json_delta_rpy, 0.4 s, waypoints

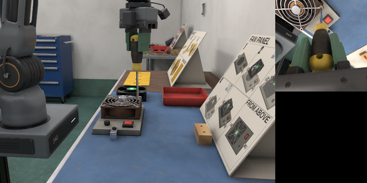R 442 -48 232, -1 -1 -100, 82 -58 0, 31. Base. Camera 503 -768 288, -8 97 -25, 100 9 1

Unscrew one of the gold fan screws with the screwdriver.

{"arm": {"position": {"x": -0.2, "y": 0.3, "z": -4.1}, "rotation": {"roll": -0.1, "pitch": 0.1, "yaw": 25.0}, "grip": 0.23}}
